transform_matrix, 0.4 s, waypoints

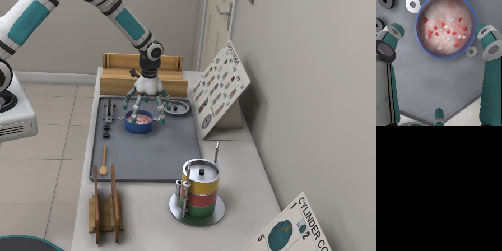R 601 40 115, 0 0 -100, 75 -66 0, 158, tips 0 -88 146, 84 -27 146, 52 71 147, -52 71 147, -84 -27 147. Base. Camera -69 -1286 997, 46 71 -53, 87 -49 9
matrix: 0.657 0.754 -0.002 0.601 0.754 -0.657 -0.005 0.040 -0.005 0.002 -1.000 0.115; gripper: 0.158; thumb: 0.000 -0.088 0.146; index: 0.084 -0.027 0.146; middle: 0.052 0.071 0.147; ring: -0.052 0.071 0.147; little: -0.084 -0.027 0.147
base: 0.000 0.000 0.000

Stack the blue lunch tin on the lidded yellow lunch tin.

matrix: 0.673 0.739 -0.002 0.601 0.739 -0.673 -0.003 0.105 -0.004 0.000 -1.000 0.086; thumb: 0.000 -0.088 0.147; index: 0.083 -0.028 0.146; little: -0.083 -0.027 0.147
